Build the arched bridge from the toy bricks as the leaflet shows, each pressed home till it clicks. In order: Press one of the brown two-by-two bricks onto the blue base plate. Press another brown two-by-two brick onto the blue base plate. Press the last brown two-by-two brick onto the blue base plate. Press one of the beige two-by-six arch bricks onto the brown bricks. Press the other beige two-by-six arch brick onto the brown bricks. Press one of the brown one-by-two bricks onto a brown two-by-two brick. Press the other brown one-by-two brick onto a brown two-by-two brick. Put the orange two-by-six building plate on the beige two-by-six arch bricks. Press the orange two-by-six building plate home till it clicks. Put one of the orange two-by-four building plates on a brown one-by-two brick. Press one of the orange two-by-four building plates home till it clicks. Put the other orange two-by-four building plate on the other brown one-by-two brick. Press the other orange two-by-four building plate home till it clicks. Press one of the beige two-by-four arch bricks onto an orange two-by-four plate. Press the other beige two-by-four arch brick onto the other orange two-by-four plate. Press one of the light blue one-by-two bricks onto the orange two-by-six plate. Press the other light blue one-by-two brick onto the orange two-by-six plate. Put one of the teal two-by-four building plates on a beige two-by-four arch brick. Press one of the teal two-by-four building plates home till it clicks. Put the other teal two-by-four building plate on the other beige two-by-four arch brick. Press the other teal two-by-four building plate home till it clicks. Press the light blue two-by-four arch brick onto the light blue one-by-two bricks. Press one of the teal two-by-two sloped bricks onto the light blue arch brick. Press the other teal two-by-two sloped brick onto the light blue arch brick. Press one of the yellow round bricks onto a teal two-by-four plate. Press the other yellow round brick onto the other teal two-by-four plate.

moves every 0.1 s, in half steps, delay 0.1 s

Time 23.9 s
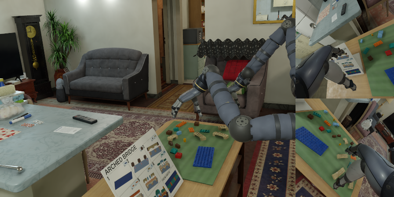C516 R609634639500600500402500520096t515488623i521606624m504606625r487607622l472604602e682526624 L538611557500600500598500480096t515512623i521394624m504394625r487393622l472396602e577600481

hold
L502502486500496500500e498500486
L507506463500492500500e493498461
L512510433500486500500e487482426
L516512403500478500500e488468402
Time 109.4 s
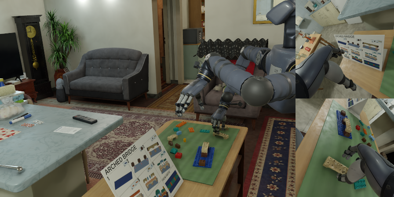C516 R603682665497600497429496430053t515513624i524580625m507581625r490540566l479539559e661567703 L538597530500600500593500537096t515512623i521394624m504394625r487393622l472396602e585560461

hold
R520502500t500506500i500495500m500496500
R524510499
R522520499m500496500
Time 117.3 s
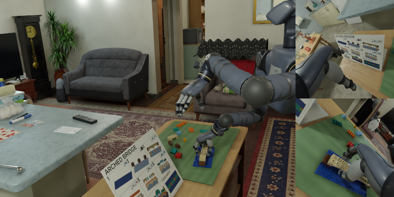C516 R563681591496600502405495530032t514523624i524570625m506570625r490543556l478542551e653647635 L538597530500600500593500537096t515512623i521394624m504394625r487393622l472396602e585560461

R502472502i500506500m500506500l500499503
R502466502t501496500r500498507l501498506
R502470500l500499503e472496499
R502482500l500500503
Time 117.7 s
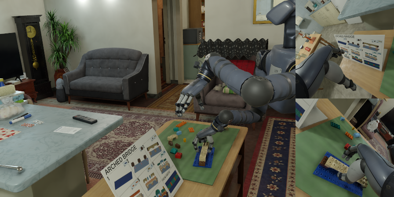C516 R563675592495600502405495530045t515516624i524576625m506576625r490541562l479540556e652647634 L538597530500600500593500537096t515512623i521394624m504394625r487393622l472396602e585560461

Rr500500502l500500502
Rr500500502
Rm500501501r500500502
Ri500501501l500500501
Rt500498501i499505501m500496499
Rt500489502i497514502m499480487
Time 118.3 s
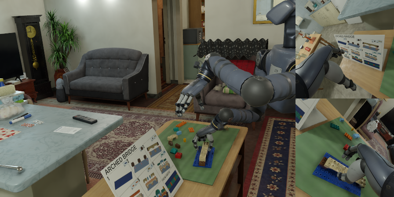C516 R563674592495600502405495530047t515516624i524577625m506577626r490541565l478539559e651647635 L538597530500600500593500537096t515512623i521394624m504394625r487393622l472396602e584560461

Rt500479501i494522500m499472471
Rt500477498i494520498m500473458
Rt500483497i494514497m501487464r500500501
Rm501495479
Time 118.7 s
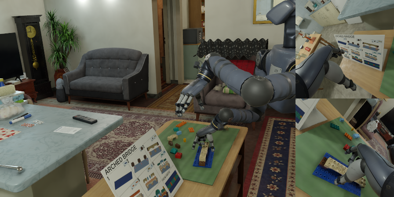C516 R563674592495600502405495530064t515494625i518600625m506545588r490541565l478540559e651647635 L538597530500600500593500537096t515512623i521394624m504394625r487393622l472396602e584560461

Rm500499492
hold
Rm500500499
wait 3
R502500504t500503501i500497501
R490500519500508500500t500514502i500486502
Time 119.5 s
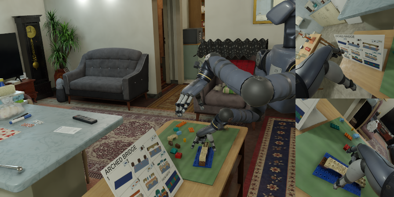C516 R563674592495600502405495530072t515488623i515605624m506543575r490541566l478540559e651647635 L538597530500600500593500537096t515512623i521394624m504394625r487393622l472396602e584560461

R475500539500516500500t500516501i500484501
R458500563500526500500i500487500e458496501
R444502584500534500500t500509499i500490499e442490511
R432506597500540500500t500512500i500488500e430484516
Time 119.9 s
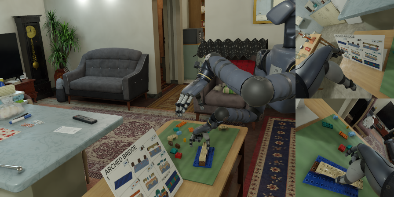C516 R557673600496600502409495541048t515503625i515589625m506543575r490541566l478540559e648646635 L538597529500600500593500537096t515512623i521394624m504394625r487393622l472396602e584560461

R427510604500544502500t500515500i500487500e426480511
R427514608500544502500t500510500i500492500m500500499r500500499l501500500e425480501
R429516606500544500500t501500500i500498500r499500500e422478493
R434518599502542500500t500501500i500499500
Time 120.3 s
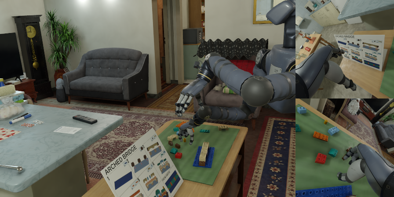C516 R541675622496600503427495568027t515517624i515575625m506543574r490541566l478540559e636643639 L538597530500600500593500537096t515512623i521394624m504394625r487393622l472396602e584560461

R439518591502538502500t500504499i500494499
R449520574502530502500t501518497i502482497m500500498r500500497l500500498e426466495
R461518556502524500500t500503500i500498500m500500501r501500500l500499500e431462508
R477514538502516500500t499497501i499506501m500500501e445470505
